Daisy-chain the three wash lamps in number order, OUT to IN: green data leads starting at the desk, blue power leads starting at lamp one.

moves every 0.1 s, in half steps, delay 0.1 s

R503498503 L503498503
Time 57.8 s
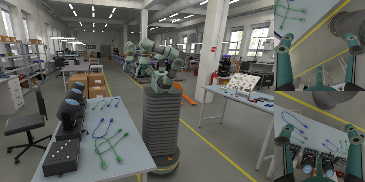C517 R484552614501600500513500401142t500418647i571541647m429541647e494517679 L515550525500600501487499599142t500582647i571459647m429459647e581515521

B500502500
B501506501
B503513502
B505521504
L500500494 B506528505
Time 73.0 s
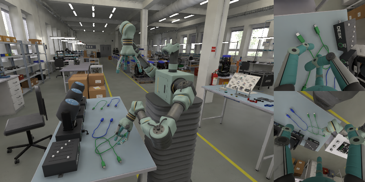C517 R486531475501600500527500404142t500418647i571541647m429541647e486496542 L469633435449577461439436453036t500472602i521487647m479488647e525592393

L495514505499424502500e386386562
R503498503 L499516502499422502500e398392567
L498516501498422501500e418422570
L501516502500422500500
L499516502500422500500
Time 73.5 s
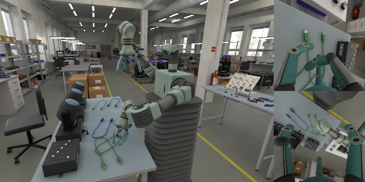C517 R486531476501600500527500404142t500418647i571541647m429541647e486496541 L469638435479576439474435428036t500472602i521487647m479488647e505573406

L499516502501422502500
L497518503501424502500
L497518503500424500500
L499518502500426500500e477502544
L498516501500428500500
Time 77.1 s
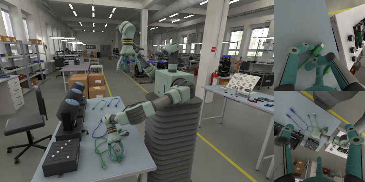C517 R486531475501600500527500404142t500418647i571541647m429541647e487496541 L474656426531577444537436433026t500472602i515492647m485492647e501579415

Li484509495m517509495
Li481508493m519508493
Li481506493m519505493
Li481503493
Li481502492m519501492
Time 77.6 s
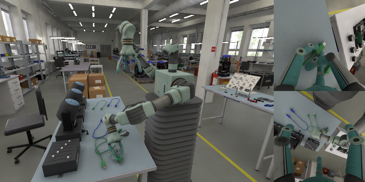C517 R486531476501600500527500404142t500418647i571541647m429541647e487496541 L474656426531577444537436433022t500472602i514498649m486498649e501579415

hold
hold
hold
L502478499
L499460502500502500500
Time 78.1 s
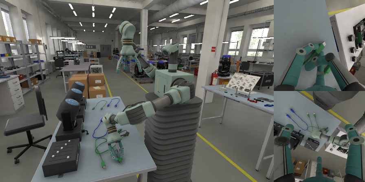C517 R486531475501600500527500404142t500418647i571541647m429541647e487496541 L474656426531577444536436433022t500472602i514497649m486497649e500578415

L488436508500516500500e493464498
L476428517500532500500e494462500
L463436525499548498500e493476506
L454454529498560499500
L449474533498566499500
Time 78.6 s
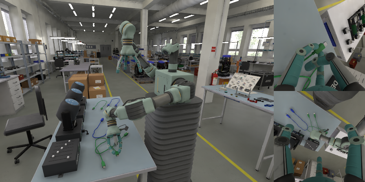C517 R486531475501600500527500404142t500418647i571541647m429541647e486496541 L468645428518577438520436426022t500472602i514497649m486497649e499572415

L447486533498568501500
L446492531500568500500
L446494529500568500500
L448496529500568500500
L448498529498568501500e524564489
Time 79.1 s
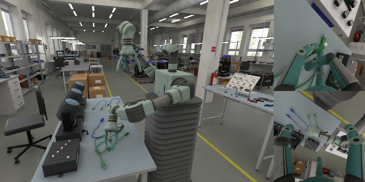C517 R486531476501600500527500404142t500418647i571541647m429541647e486496541 L455643435485577437480436426022t500472602i514497649m486497649e500578415

L448500529498570501500
L448502529498570501500
L445502527498570501500
L445504527500570500500
L445506527500570500500
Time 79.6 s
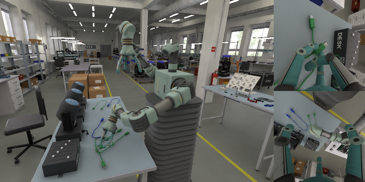C517 R486531476501600500527500404142t500418647i571541647m429541647e486496541 L444644440461577449451436441022t500472602i515497649m486497649e505588412

L443508528501570502500
L441512527499570502500
L436514524499568502500
L428518516498562501500
L422522509500550500500
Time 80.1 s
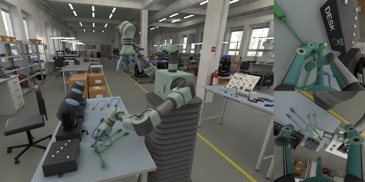C517 R486531475501600500527500404142t500418647i571541647m429541647e486496541 L429648446441576474429436472022t500472602i515497649m486497649e509589408

L432520500500534500500
L448516498
L470508498
hold
hold
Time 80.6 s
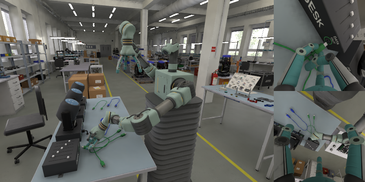C517 R486531475501600500527500404142t500418647i571541647m429541647e486496541 L420651445438577481426436480022t500472602i515497649m486497649e507589410

hold
hold
hold
L498496501502500491500
L496496501505498482500
L494492502508498475500
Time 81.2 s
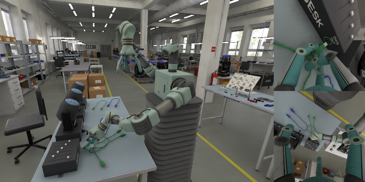C517 R486531475501600500527500404142t500418647i571541647m429541647e486496541 L420651445440578481425437480022t500472602i515497649m486497649e506588410

L494492502510498470500
L492492502510498468500
L493492504510498470500
L497494503507500479500
L499494504
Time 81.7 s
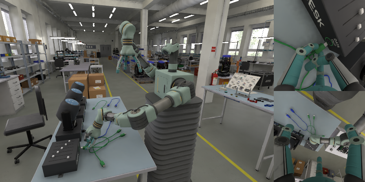C517 R486531475501600500527500404142t500418647i571541647m429541647e486496541 L419651445457589486414455475022t500472602i515497649m486497649e502583415

L502496501501500496500
hold
hold
hold
L496496501501500496500
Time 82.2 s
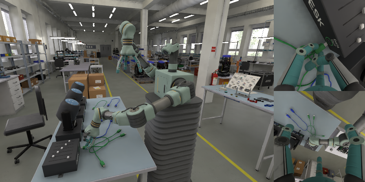C517 R486531475501600500527500404142t500418647i571541647m429541647e486496541 L419651445460591487413458474022t500472602i515497649m486497649e501582416

L492496500504500491500
L490494501
L490494501
L491494498
L491496498
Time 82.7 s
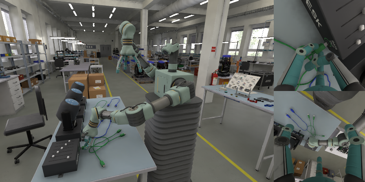C517 R485531476501600500527500404142t500418647i571541647m429541647e486496541 L417651445464593489411462474022t500472602i515497649m486497649e500582419

L491496496
L489496497
L486494495
L486494495
L488496495
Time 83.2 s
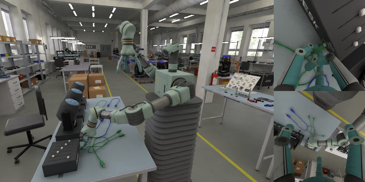C517 R486530476501600500527500404142t500418647i571541647m429541647e486496541 L415650444464593489411462474023t500472602i515494650m486494649e498582421

hold
hold
L495498497
hold
hold
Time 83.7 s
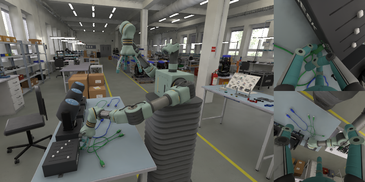C517 R486531476501600500527500404142t500418647i571541647m429541647e486496541 L414650444464593489411463474024t500472602i515493650m486493650e498582421

Li508495500m492495500
Li513493500m488493500
Li513492500m486492500
Li509495500
Li500499499m499499499
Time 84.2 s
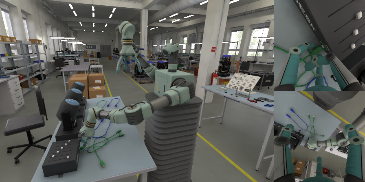C517 R485531475501600500527500404142t500418647i571541647m429541647e486496541 L413651444464593489411462474042t500472602i526486650m474486650e498582421

Li495502498m504502498
Li495502498
Lm504502498
Li498500499
Li499500499m501500499
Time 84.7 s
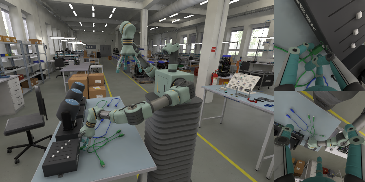C517 R486531476501600500527500404142t500418647i571541647m429541647e486496541 L413650443464593489411462474035t500472602i522488647m479488647e498582421

hold
hold
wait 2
L507498504496500507500
L514502505494502516500
L518504505494502522500
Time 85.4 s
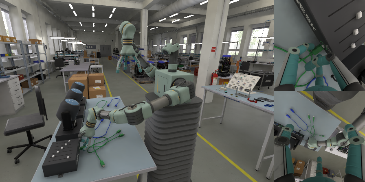C517 R486531476501600500527500404142t500418647i571541647m429541647e486496541 L414650444462592488412460474035t500472602i521488647m479488647e499582420

L520504505493502527500
L521504507493502527500
L521506507493502527500
L519506509493502527500
L519504507493502527500
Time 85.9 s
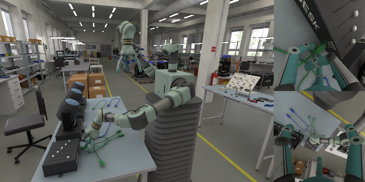C517 R486531475501600500527500404142t500418647i571541647m429541647e486496541 L417652444446583484420444478035t500472602i521488647m479488647e504586413

L514502506
L509498504497500511500
hold
hold
hold
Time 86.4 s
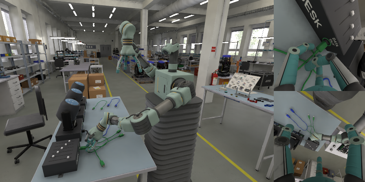C517 R486531475501600500527500404142t500418647i571541647m429541647e486496541 L418652445438577482426436480035t500472602i521488647m479488647e507589411

hold
Li485509497m515509497
Li484509496m516509496
Li484509496m516509496
Li483510493m517509494
Li482510492m517510493
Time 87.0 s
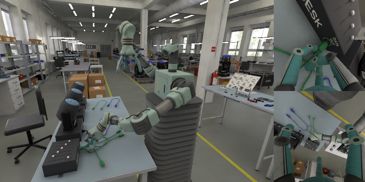C517 R486531475501600500527500404142t500418647i571541647m429541647e486496541 L419653445438577482426436480020t500472602i511494646m489494646e507589411

Lm518509491
Li483508491
Li483507491
Li483506491
hold
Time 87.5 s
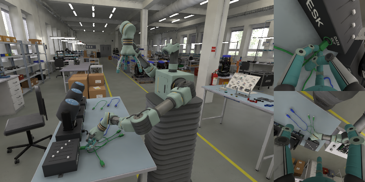C517 R486531476501600500527500404142t500418647i571541647m429541647e486496541 L419653445439577482426436479017t500472602i510496647m490496647e507589411

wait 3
L491492496
L488490495
L484488494
L481486493
L479486491
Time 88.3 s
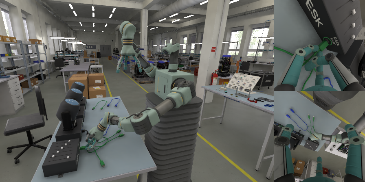C517 R486530476501600500527500404142t500418647i571541647m429541647e486496541 L419652445439577483425437480018t500472602i510494648m490494647e506589411

L478486489
L476486488
L476486488
L473486487
L473486487
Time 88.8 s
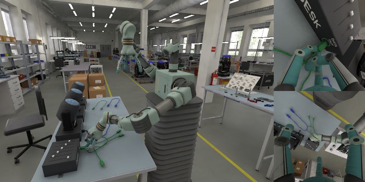C517 R486530476501600500527500404142t500418647i571541647m429541647e486496541 L417651444439578483425437480021t500472602i510491648m490491648e506588412

L478490489
hold
hold
hold
Li500501498m501502498
Li512493499m487492500
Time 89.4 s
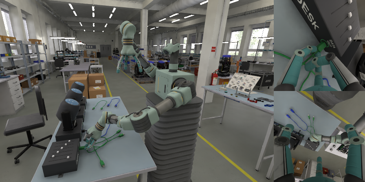C517 R486530476501600500527500404142t500418647i571541647m429541647e486496541 L416651444440578483425437479024t500472602i510488648m489488648e505587412

Li512495498m488494499
Li514499498m484497499
Li508499500m486502500
Li501501501m497503500
Li498502501m504504500
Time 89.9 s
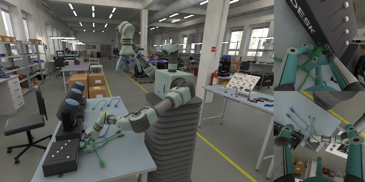C517 R485531475501600500527500404142t500418647i571541647m429541647e486496541 L413650443438577482426436480043t500472602i523484646m472483647e505587412

Li497504500
Li499503500m505503499
Li500502500
hold
hold
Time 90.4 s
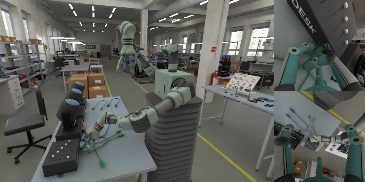C517 R486531476501600500527500404142t500418647i571541647m429541647e486496541 L414650443438577482426436480036t500472602i521487647m478487647e505587412

hold
hold
hold
L516480506e500486492
L529462509500498500500
